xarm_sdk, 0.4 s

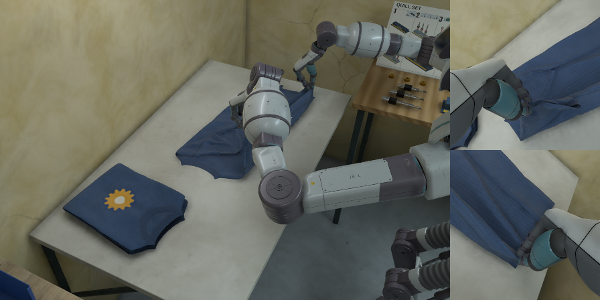R 685 -471 863, -32 -1 -95, 95 5 -32, 0, tips 20 47 154, 31 61 154, 6 61 154. L 767 20 965, -18 1 -98, -98 12 18, 0, tips 22 -48 154, 31 -67 155, 6 -63 155. Base. Camera 253 1228 1989, 34 -67 -66, -90 -44 -1
right.set_servo_cartesian([684.8, -471.4, 863.1, -161.5, -0.4, 92.9])
right.set_gripper_position(0)
right.move_thumb(19.9, 46.7, 154.1)
right.move_index(31.2, 61.0, 154.4)
right.move_middle(5.8, 61.4, 154.2)
left.set_servo_cartesian([766.7, 20.1, 964.7, 169.6, -0.6, -96.7])
left.set_gripper_position(0)
left.move_thumb(22.0, -47.5, 154.1)
left.move_index(30.7, -66.7, 155.3)
left.move_middle(5.9, -62.5, 154.6)
base.move(0.0, 0.0, 0.0)

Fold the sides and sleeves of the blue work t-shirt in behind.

right.set_servo_cartesian([694.6, -471.2, 858.4, -157.6, -0.1, 90.2])
right.move_thumb(23.7, 68.8, 146.5)
right.move_index(29.2, 48.1, 149.4)
right.move_middle(6.3, 56.6, 151.8)
left.set_servo_cartesian([795.9, 16.5, 945.4, 167.2, -0.4, -93.7])
left.move_thumb(23.7, -69.0, 146.2)
left.move_index(29.4, -53.4, 150.2)
left.move_middle(6.4, -56.9, 151.9)
base.move(0.1, 0.0, 0.0)
